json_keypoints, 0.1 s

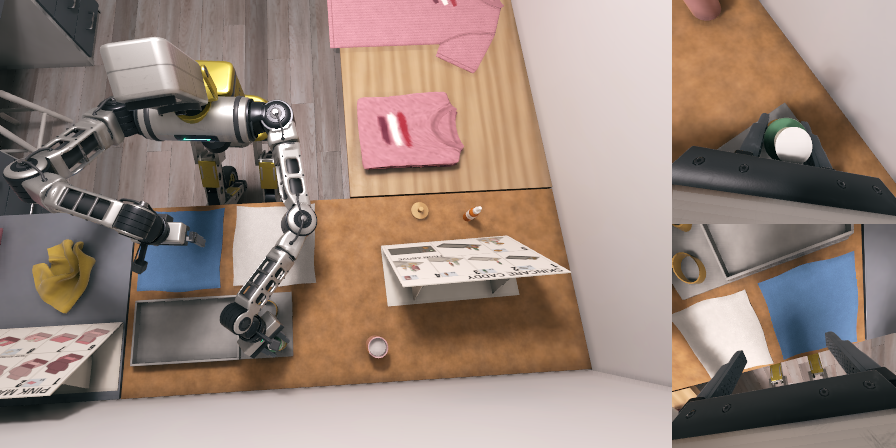R 403 -17 226, 0 0 -100, 0 -100 0, 110. L 667 237 73, 36 38 -85, 73 -68 0, 41. Base. Camera 577 383 1123, -25 1 -97, -2 100 1
{"right": {"points": [403.3, -17.0, 345.5, 403.3, 48.0, 225.5, 403.2, -82.0, 225.5]}, "left": {"points": [623.1, 190.5, 175.1, 689.0, 215.6, 73.2, 644.1, 257.5, 73.0]}, "base": [0.0, 0.0, 0.000]}

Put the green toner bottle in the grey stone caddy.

{"right": {"points": [403.4, -17.2, 345.4, 403.4, 47.9, 225.4, 403.4, -82.1, 225.4]}, "left": {"points": [622.3, 190.7, 174.8, 683.9, 219.6, 72.8, 647.5, 253.6, 72.7]}}
